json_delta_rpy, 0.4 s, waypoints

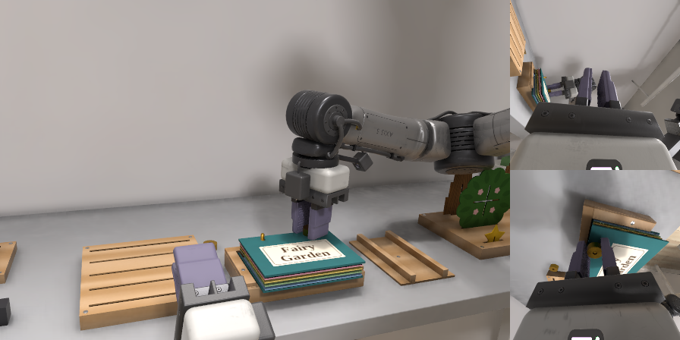R 463 -159 64, -1 1 -100, -97 22 1, 21. L 434 144 135, 73 -53 42, -34 25 91, 13. Base. Camera 181 430 343, 53 -80 -28, -83 -56 4

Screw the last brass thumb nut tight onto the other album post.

{"right": {"position": {"x": 0.0, "y": 0.0, "z": -1.0}, "rotation": {"roll": 0.0, "pitch": 0.0, "yaw": 9.4}, "grip": 0.34}, "left": {"position": {"x": -0.4, "y": 1.5, "z": 0.5}, "rotation": {"roll": 0.1, "pitch": 0.0, "yaw": 0.0}}, "base": {"forward": 0.1, "left": -0.1, "turn_left": 0.0}}
